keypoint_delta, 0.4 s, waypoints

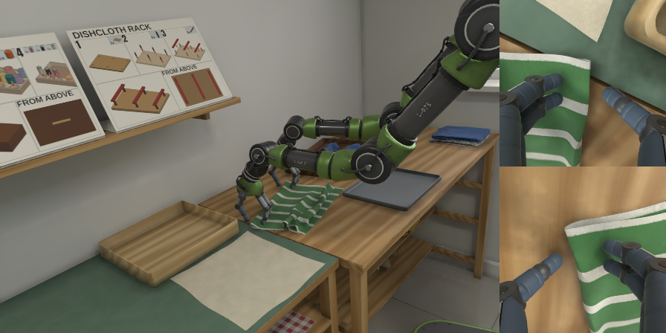R 67 612 1414, 4 100 -2, 87 -4 -50, 44, tips 0 -31 146, 12 30 147, -12 30 146. L -56 613 1154, 4 100 -2, -92 5 40, 43, tips 0 31 146, 12 -30 146, -12 -29 146. Base. Camera 635, -4 35 94, 99 12 0

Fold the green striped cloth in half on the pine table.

R496501502495500503502500498t500500500i500500500m500500500 L497501501496501502505501499t500500500i500500500m500500500 B500500500
